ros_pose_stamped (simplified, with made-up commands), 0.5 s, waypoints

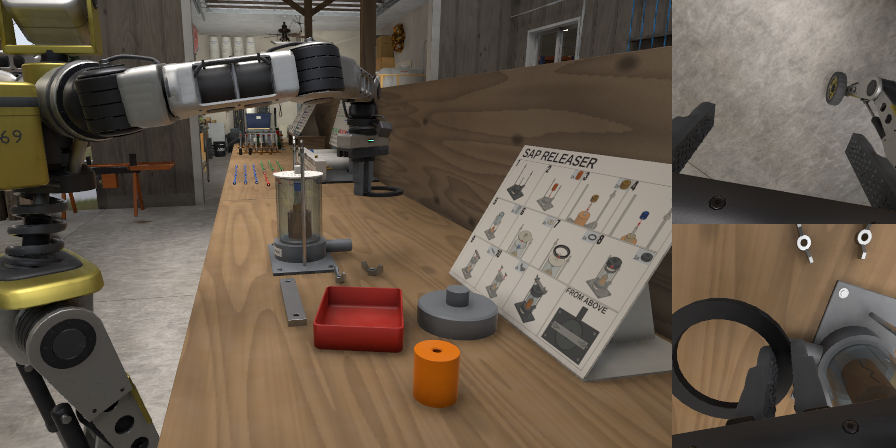R 547 -262 167, 0 0 -100, -100 7 0, 13. L 160 553 252, 0 0 -100, 0 -100 0, 110. Base. Camera -244 -986 342, 68 70 -23, 71 -70 -1
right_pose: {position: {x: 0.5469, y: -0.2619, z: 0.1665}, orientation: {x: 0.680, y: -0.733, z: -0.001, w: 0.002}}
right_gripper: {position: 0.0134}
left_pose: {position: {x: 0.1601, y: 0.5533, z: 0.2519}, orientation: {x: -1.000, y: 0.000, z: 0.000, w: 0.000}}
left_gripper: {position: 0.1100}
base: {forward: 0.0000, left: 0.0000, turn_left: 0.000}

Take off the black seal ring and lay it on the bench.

right_pose: {position: {x: 0.5835, y: -0.3156, z: 0.0627}, orientation: {x: 0.680, y: -0.733, z: 0.001, w: 0.000}}
right_gripper: {position: 0.0004}
left_pose: {position: {x: 0.1601, y: 0.5534, z: 0.2518}, orientation: {x: -1.000, y: 0.000, z: 0.000, w: 0.000}}
base: {forward: -0.0001, left: -0.0001, turn_left: 0.000}
